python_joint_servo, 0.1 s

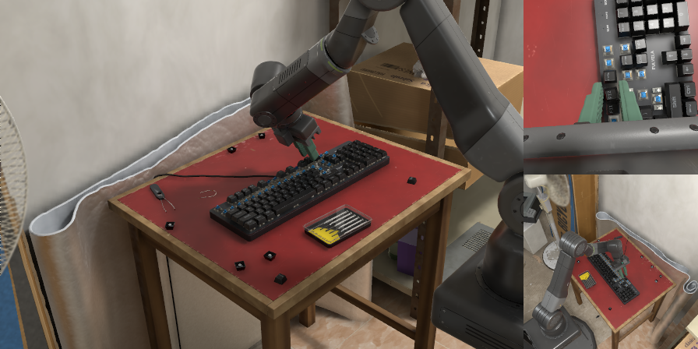R joints -14 47 84 -31 62 -55, 591 -25 50, -3 -47 -88, -100 6 0, 20. Torso joints 323. Base. Camera -246 918 710, 63 -60 -49, -71 -71 -5
arm.servo_j([-0.252, 0.812, 1.470, -0.534, 1.089, -0.955])
arm.gripper.move(0.020)
torso.move(0.323)
base.move(0.000, 0.000, 0.000)

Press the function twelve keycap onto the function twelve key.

arm.servo_j([-0.252, 0.809, 1.465, -0.532, 1.097, -0.960])
